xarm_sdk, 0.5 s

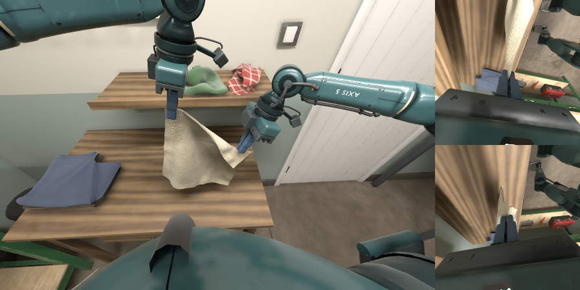R 412 -152 1059, -1 39 -92, -100 -2 0, 2. L 437 24 1189, 3 24 -97, -99 15 0, 3. Base. Head -12 46. Camera 109 -16 1403, 68 -14 -72, -20 -98 0
right.set_servo_cartesian([412.0, -151.6, 1059.0, 179.7, 23.1, -89.0])
right.set_gripper_position(18)
left.set_servo_cartesian([437.4, 23.8, 1189.1, 179.9, 14.0, -98.8])
left.set_gripper_position(22)
base.move(0.0, 0.0, 0.0)
head.move(-11.6, 45.7)

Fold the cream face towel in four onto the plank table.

right.set_servo_cartesian([411.9, -149.0, 1046.7, 179.4, 29.3, -89.3])
right.set_gripper_position(12)
left.set_servo_cartesian([435.1, 11.5, 1209.3, 180.0, 19.9, -98.8])
left.set_gripper_position(2)
base.move(0.0, 0.2, 0.0)
